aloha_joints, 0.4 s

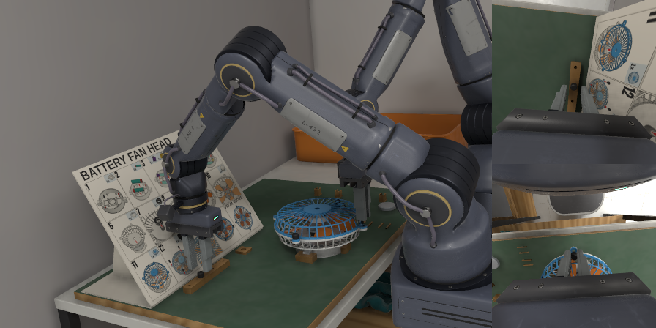R joints -53 32 -17 127 -12 35 47, 290 -31 111, 0 0 -100, -2 100 0, 11. L joints 3 49 4 83 -30 52 -69, 549 204 59, 0 0 -100, 100 1 0, 27. Torso joints 519. Base. Camera -223 1109 590, 55 -79 -27, -83 -54 -11
[0.045, 0.856, 0.078, 1.449, -0.528, 0.910, -1.207, 0.25, -0.926, 0.553, -0.300, 2.215, -0.207, 0.619, 0.814, 0.10, 0.519, 0.000, 0.000, 0.000]

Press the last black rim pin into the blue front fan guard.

[0.050, 0.879, 0.071, 1.452, -0.536, 0.880, -1.201, 0.25, -0.927, 0.553, -0.300, 2.215, -0.207, 0.619, 0.814, 0.00, 0.519, 0.000, 0.000, 0.000]
